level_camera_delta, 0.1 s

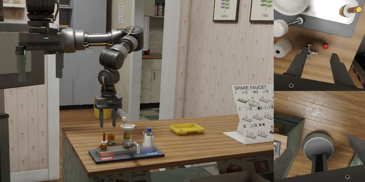R -264 153 970, 0 100 0, -65 0 -76, 110. L -110 434 1462, 0 100 -1, -94 0 -35, 46. Base. Camera 550, 1 19 98, 100 -4 0

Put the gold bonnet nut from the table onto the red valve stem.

R500500500 L502521549501493500500 B500500500
